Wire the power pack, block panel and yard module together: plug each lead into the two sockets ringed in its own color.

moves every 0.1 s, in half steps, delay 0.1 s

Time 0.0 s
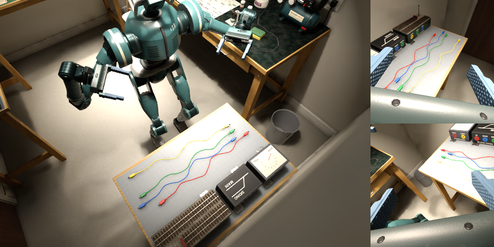C560 R434676399592540502494518402110e360722415 L544675440459532415412512547110e572717532

hold
B502498501
B508492504
B516484508
B522477511
B527472513
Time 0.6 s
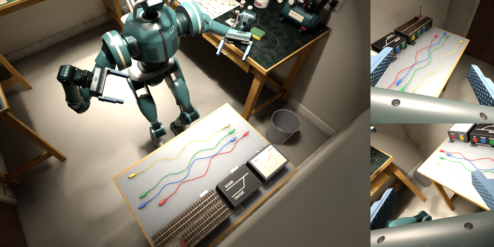C560 R435676392591540503496517402110e360722410 L544675435460532414412512545110e571717529

B529470515
B529470515
B527472514
B522477511
B516484508
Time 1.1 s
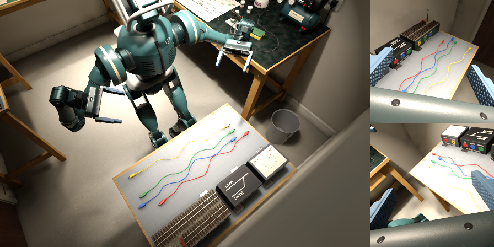C560 R436676370591540508501518402110e360722383 L543675418465532412409512540110e565717514

B508492504
hold
hold
hold
hold
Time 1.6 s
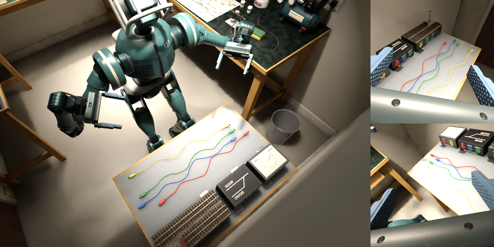C560 R437676366591540509502517402110e361722376 L543675415466532411409512539110e563717509

hold
Re507504497
Re518510491
Re529512486
R500500500500500500460e529512486 L500500500500500500460
